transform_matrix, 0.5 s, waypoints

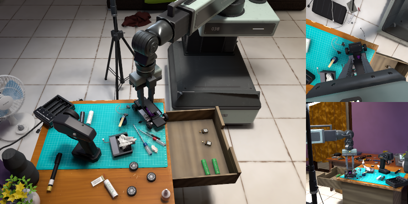R 501 -376 486, 1 0 -100, -57 82 -1, 33. Camera 1148 -354 1176, -68 0 -74, 0 100 0
matrix: -0.818 -0.575 0.006 0.501 -0.575 0.818 -0.003 -0.376 -0.003 -0.006 -1.000 0.486; gripper: 0.033

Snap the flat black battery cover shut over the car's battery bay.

matrix: -0.842 -0.539 0.004 0.496 -0.539 0.842 -0.003 -0.377 -0.002 -0.005 -1.000 0.485; gripper: 0.024
